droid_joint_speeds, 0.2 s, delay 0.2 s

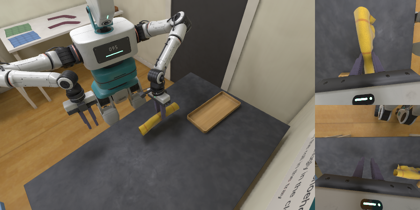R joints 128 64 -120 127 -82 80 -121, 388 -266 172, 15 0 -99, 0 100 0, 24. L joints 115 16 -126 96 108 -60 166, 483 74 96, 10 1 -99, -99 -12 -10, 31. Torso joints 342. Base. Camera 987 -241 836, -58 34 -74, 55 83 -5

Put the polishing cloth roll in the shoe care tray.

[0.00, 0.00, 0.00, 0.00, 0.00, 0.00, 0.00, 0.81, -0.12, 0.60, 0.06, -0.03, -0.39, -0.12, -0.39, 0.80, 0.000, 0.000, 0.000, 0.00]
